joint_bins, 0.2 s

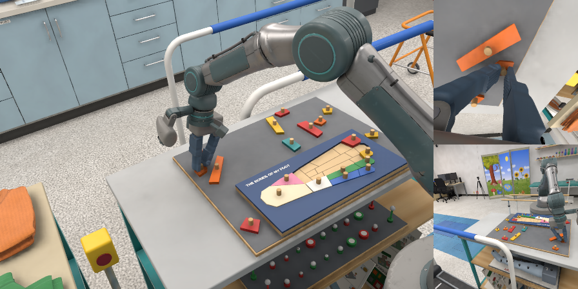R joints -16 46 75 15 58 3, 662 243 834, -2 23 -97, -9 97 23, 11. Torso joints 54. Base. Camera -133 571 1508, 73 -36 -58, -51 -85 -11

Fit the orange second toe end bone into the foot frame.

128 128 128 128 129 128 27 128 128 128 128
